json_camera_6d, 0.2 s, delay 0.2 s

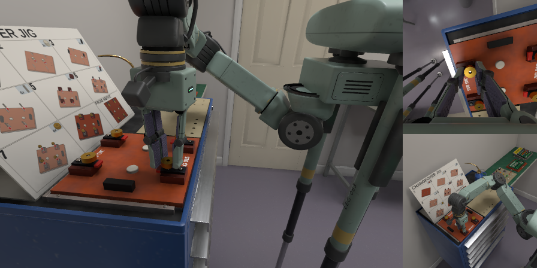R -58 37 370, -2 91 42, -94 -16 29, 23. Base. Camera 260, 3 -90 -43
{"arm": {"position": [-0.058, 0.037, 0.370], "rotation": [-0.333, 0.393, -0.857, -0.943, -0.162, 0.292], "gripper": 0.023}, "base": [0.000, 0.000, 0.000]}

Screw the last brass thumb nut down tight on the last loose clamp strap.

{"arm": {"position": [-0.058, 0.038, 0.372], "rotation": [-0.969, 0.087, -0.232, -0.247, -0.419, 0.874], "gripper": 0.014}, "base": [0.000, 0.000, 0.000]}
